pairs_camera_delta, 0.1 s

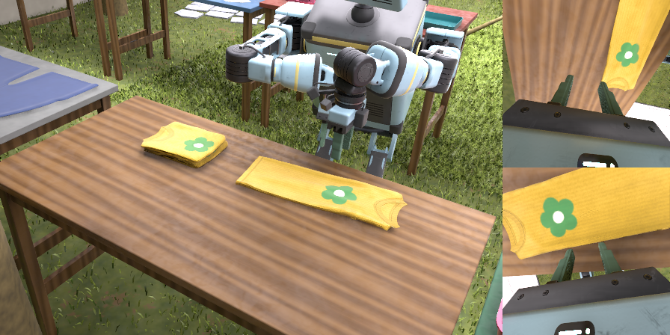R 243 -69 1523, -13 93 33, -90 -25 35, 46. L 215 -44 1202, -4 83 55, 52 -45 72, 47. Base. Camera 881, 3 -84 -54

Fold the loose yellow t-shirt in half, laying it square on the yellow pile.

R: position x=+0 y=+3 z=+2 | L: position x=-5 y=+5 z=+12 rotation rx=+0.7 ry=+3.9 rz=+3.5
